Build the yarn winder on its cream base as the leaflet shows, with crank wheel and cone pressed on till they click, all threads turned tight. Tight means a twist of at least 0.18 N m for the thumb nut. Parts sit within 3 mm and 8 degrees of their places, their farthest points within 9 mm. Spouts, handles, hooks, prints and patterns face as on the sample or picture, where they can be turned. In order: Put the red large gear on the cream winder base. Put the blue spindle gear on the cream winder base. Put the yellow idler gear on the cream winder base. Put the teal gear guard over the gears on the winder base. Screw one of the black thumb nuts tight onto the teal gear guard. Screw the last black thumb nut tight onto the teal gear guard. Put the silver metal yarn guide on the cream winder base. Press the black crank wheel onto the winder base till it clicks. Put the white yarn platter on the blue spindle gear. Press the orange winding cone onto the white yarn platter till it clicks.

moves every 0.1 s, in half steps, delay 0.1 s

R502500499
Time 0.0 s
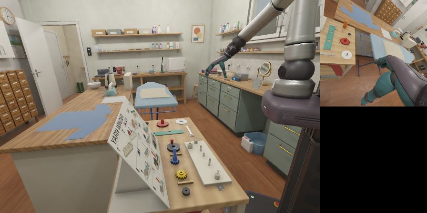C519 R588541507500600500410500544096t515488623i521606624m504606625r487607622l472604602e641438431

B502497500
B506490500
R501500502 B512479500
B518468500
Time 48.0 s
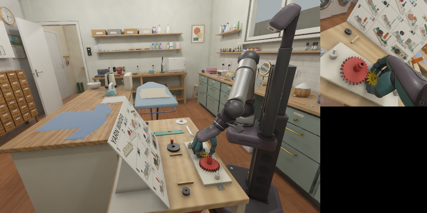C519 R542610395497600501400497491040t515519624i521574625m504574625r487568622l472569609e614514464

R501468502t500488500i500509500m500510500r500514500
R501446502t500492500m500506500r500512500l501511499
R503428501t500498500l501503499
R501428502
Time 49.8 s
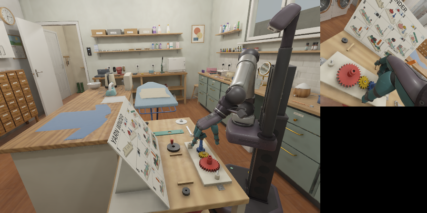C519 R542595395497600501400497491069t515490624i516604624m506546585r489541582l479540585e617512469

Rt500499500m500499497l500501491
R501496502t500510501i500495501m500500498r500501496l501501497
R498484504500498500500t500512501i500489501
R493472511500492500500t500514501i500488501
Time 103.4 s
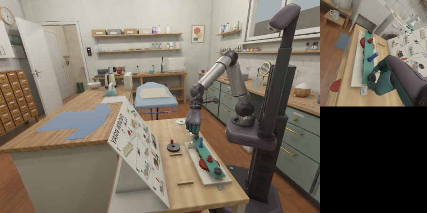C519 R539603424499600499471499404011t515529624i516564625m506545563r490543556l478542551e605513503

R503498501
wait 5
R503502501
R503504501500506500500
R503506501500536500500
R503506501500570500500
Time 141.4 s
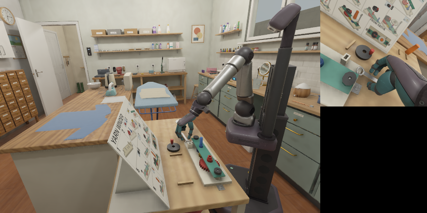C519 R527613437502599488401500488025t514526625i524567626m506566625r490541566l478539559e617509483

hold
hold
Rt501507500i500494500m500495500
hold
Rt500507500i500494500m500495500
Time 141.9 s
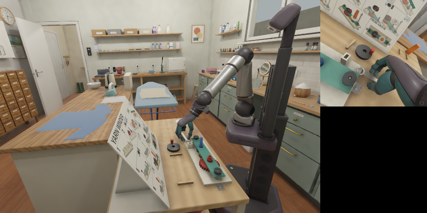C519 R527613437502599488401500488020t515529625i524564626m506564625r490541566l478539559e616509482

Rt500506500i500494500m500495500
Rt500505500i500494500m500495500
Rt500506500i500494500m500495500
Rt500507498i499496499m500498499
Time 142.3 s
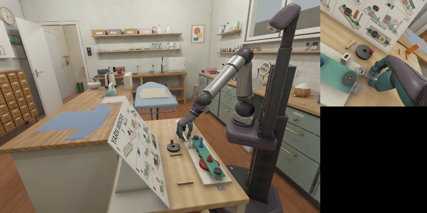C519 R527613437502599488401500488009t515534625i524558626m506559626r490541566l478539559e616509482

Rt502519493i498491496m500493496r500500497l500500499
Rt503529486i497486493m499488493l501500497
Rt504532485i496484493m499486493
Ri496483493m499485493r500500497
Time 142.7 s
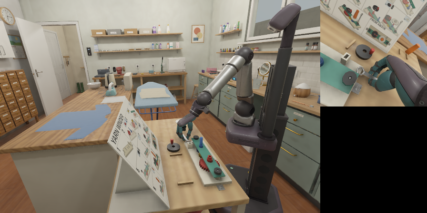C519 R527613437502599488401500488006t515537624i525557625m506559625r490541564l479539557e616509482

Rl501500498
R501498502r500500497l500500498
Rr500500497l500500498
hold
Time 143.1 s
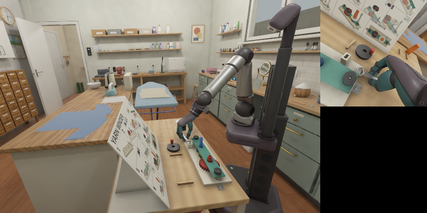C519 R527613437502599488401500488006t514537624i524557626m508558625r491540561l479539555e616509482

Rt505531485m497485492r499500497l500501498
hold
R503490501
R503478501r500501498l500501498
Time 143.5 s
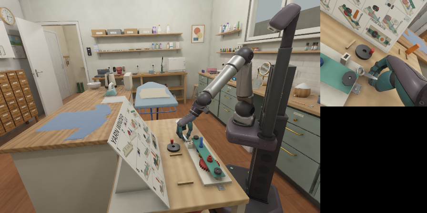C519 R527613437502599488401500488006t514537624i524557626m505558625r490540558l478540553e616509482

R502454499497502499500
R501428495493502500500
R499406482482506497500r500502499l500501499
R497396467466510490500
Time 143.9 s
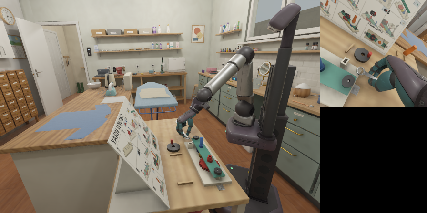C519 R527606436502599486401500489006t514537624i524557626m505558625r490541556l478541551e619509484

R497404451452514484500
R495426440441518479500
R496446433434520478500
R494462430430522476500
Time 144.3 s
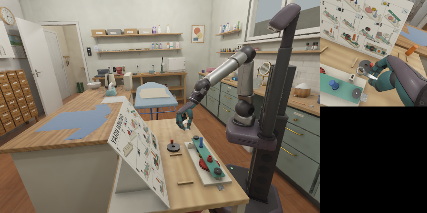C519 R527592428508592462400506496006t514537624i524557626m505558625r490543556l478542550e623508488

R493470428429522477500
R493474428429522477500
R495478431433522476500
R494482439440522480500
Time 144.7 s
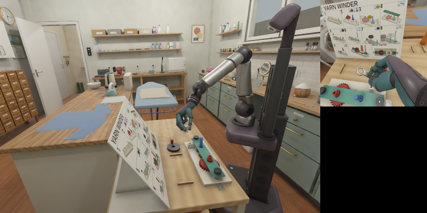C519 R526587415512571430402519502006t514537624i524557626m505558625r490543556l478542550e618508489

R497490451451518482500
R499504466463512489500
R501510481477508492500
R501510490
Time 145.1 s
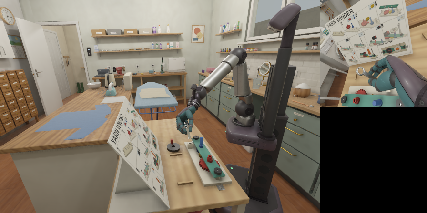C519 R525586407511550414404528504006t514537624i524557626m505558625r490543556l478542550e612510492

R502504496
hold
hold
hold
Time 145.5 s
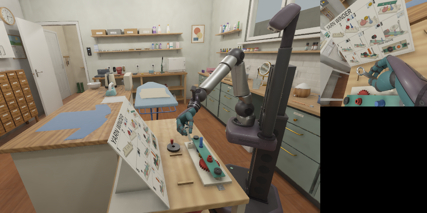C519 R525586406510547412405530505006t514537624i524557626m505558625r490543556l478542550e610511493

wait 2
R503500501
R502504499499504503500
R502508499499508503500
R502512499499510503500
R503512501
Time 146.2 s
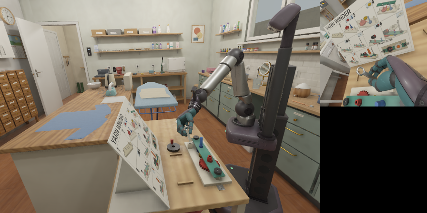C519 R525587406508547412405529507006t514537624i524557626m505558625r490543556l478542550e609511494

R504510500
R503508501
R502508499
R499506498
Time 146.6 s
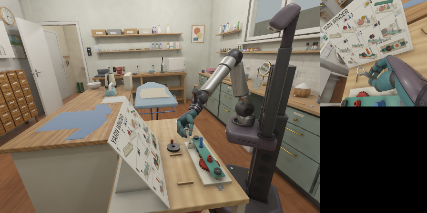C519 R525589406505547412405528509006t514537624i524557626m505558625r490543556l478542550e608511495

R496506498502502499500
R495504496498500501500e487504498
R498504497494498506500
R502502499490496510500
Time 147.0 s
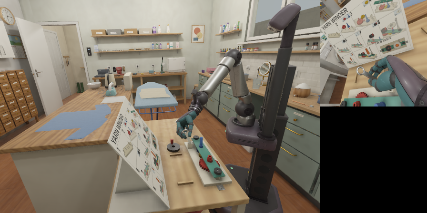C519 R524590405505547412405528509006t515537624i524558626m505558625r490543556l478542550e607512495

R502502503487494514500t505530486i496482492e484506509
R500500504487496517500
R500498504486496520500
R501496506483496519500
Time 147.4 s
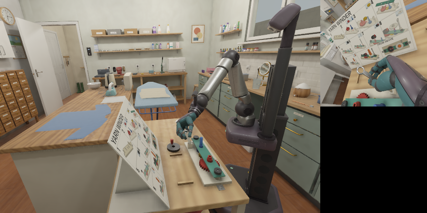C519 R524591405505541409403522505006t515537624i522558626m505557624r490543556l478542550e604513496

R503494510481494518500m500487494
R505494513478494518500
R508496514477494516500
R508496514476494514500t502531486
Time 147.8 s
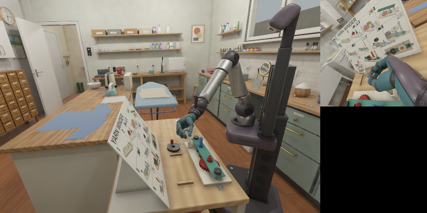C519 R524590406504532405401513500005t516537625i522558626m504556624r490543556l478542550e603513494

R509496516477494511500
R509496516477496511500
R510498517477496511500
R511498515478496513500t501531486m501489495
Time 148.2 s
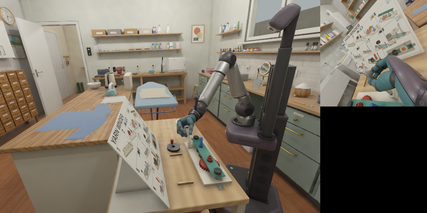C519 R525589408505521402400507496006t516536625i522558626m504556624r490543556l478542550e599515494

R509500516478496513500
R509500516479496512500
R509500516478498510500
R509502516477498511500
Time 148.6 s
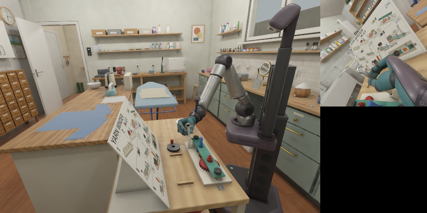C519 R527589410506510401400500494006t516536625i522558626m506556624r490543556l478542550e594517496

R509502516478498513500
R509504516478498513500t500531486m499489495
R511504515479498512500
R511506515480498509500
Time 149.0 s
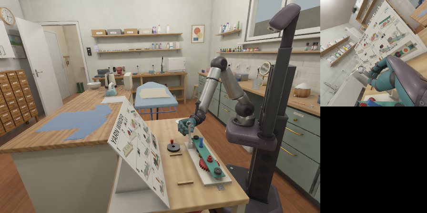C519 R528589412507498400400493493006t516536625i522558626m506556624r490543556l478542550e588521497

R510508513484498505500
R509510511491500501500
R507510508500500493500t499531486
R505508504506500490500
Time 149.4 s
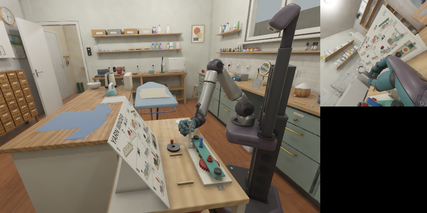C519 R529589414507491401401490494006t516536625i522558626m506556625r490543556l478542550e583525499

hold
R502498499498500504500
hold
hold
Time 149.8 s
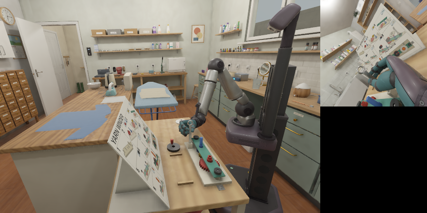C519 R529590414507492401401492494006t515537625i522558626m506557625r490543556l478542550e584524499

hold
R503498501
Rt499531485
R503500501
R503506501502500499500
R503510501503500498500
R503516501506500494500
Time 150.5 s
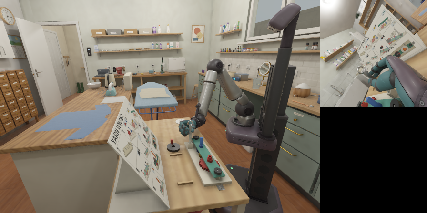C519 R529590414507491401401491494006t515537625i522558626m505557625r490543556l478542550e582525499

R503520501508500493500
R501524502509500492500t498530486
R502524503509500492500
R504524502509500492500
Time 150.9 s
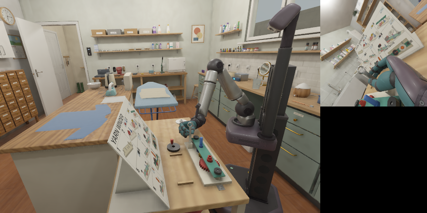C519 R529592414507494400400494493006t515537625i522558626m506557625r490543556l478542550e583524499

R504522502509500492500
R503522501509500492500
R503520501508500493500
hold
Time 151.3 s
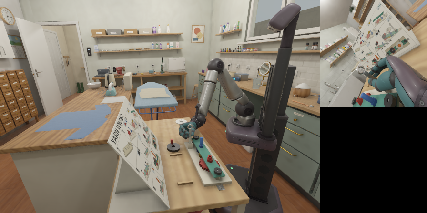C519 R529595414507498400400498493006t514537624i522558626m506557625r490543556l478542550e583524498

hold
hold
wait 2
R504498502
R504488502
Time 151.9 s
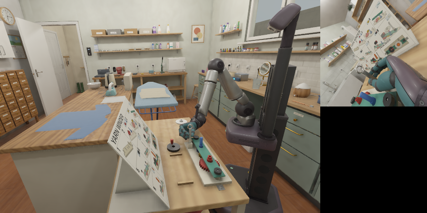C519 R529596414507499400400499493006t514537624i522558626m506558625r490543556l478542550e584524498

R504486502
R504488502
hold
Ri499483493m500487493
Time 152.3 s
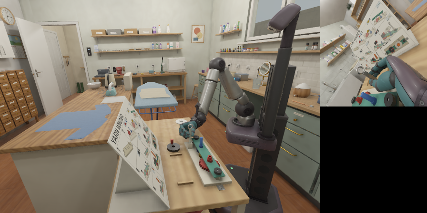C519 R529595415507500400400500493006t511537624i522557626m505558625r490543556l478542550e586522498

hold
hold
R503500501t504530487i497485494m499487493
R500508500
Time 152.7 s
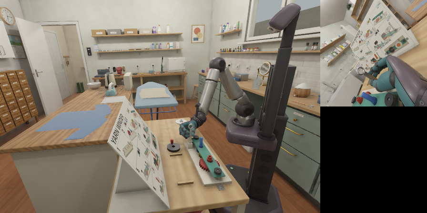C519 R529595415507500400400500493006t510536624i524557625m507557625r490543556l478542550e586522498

R500514500
R500518500t505531486
hold
hold
